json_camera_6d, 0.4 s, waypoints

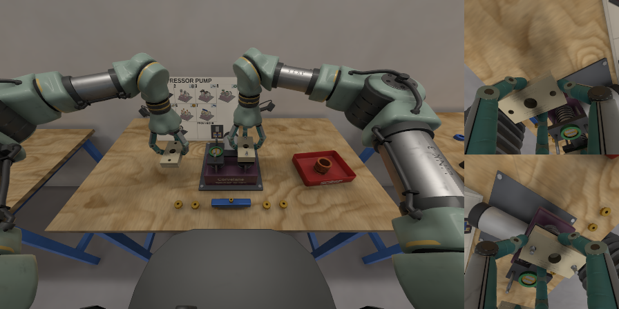R 48 -43 558, 0 70 71, -1 71 -70, 57, tips 0 -33 146, 33 19 146, -33 19 146. L -200 -22 543, 0 70 72, -1 -72 70, 58, tips 0 37 145, 33 -16 146, -33 -17 146. Base. Head 0 45. Camera 530, 0 -70 -71
{"right": {"position": [0.048, -0.043, 0.558], "rotation": [1.000, 0.007, -0.008, -0.010, 0.710, -0.704], "gripper": 0.057, "thumb": [0.000, -0.033, 0.146], "index": [0.033, 0.019, 0.146], "middle": [-0.033, 0.019, 0.146]}, "left": {"position": [-0.200, -0.022, 0.543], "rotation": [-1.000, 0.006, -0.008, -0.010, -0.715, 0.699], "gripper": 0.058, "thumb": [0.000, 0.037, 0.145], "index": [0.033, -0.016, 0.146], "middle": [-0.033, -0.017, 0.146]}, "base": [0.000, 0.000, 0.000], "head": [0.001, 0.787]}

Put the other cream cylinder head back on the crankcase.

{"right": {"position": [0.048, -0.044, 0.558], "rotation": [1.000, 0.007, -0.007, -0.010, 0.711, -0.703], "gripper": 0.042, "thumb": [0.000, -0.029, 0.145], "index": [0.009, 0.014, 0.138], "middle": [-0.009, 0.014, 0.138]}, "left": {"position": [-0.196, -0.063, 0.503], "rotation": [-1.000, 0.005, -0.008, -0.009, -0.713, 0.701], "gripper": 0.043, "thumb": [0.000, 0.027, 0.143], "index": [0.011, -0.008, 0.139], "middle": [-0.010, -0.009, 0.138]}, "base": [0.000, 0.000, 0.000], "head": [0.003, 0.785]}
